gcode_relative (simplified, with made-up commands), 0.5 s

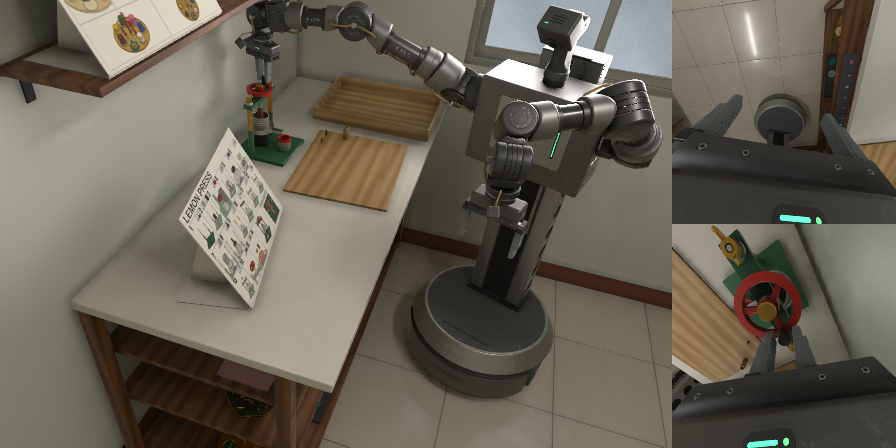R 334 -849 247, 0 0 -100, 1 -100 0, 24. L 607 103 235, 0 0 -100, 0 -100 0, 110. Base. Camera 1576 373 1001, -64 -46 -62, -61 79 5

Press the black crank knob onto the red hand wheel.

T1 G91 G1 X-0.3 Y0.3 Z19.4
